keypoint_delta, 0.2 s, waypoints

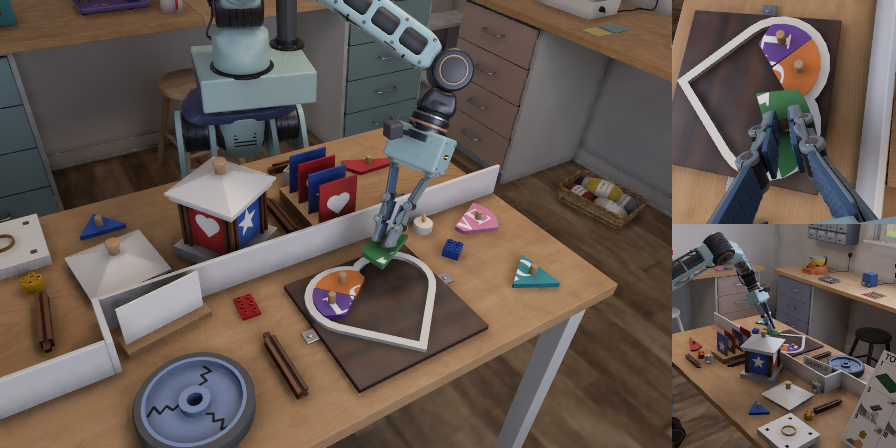R 110 581 720, -30 86 -40, -81 0 59, 12. Base. Camera 674, 3 62 79, 100 -4 0

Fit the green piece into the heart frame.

R504523493478499512499500502 B500500500
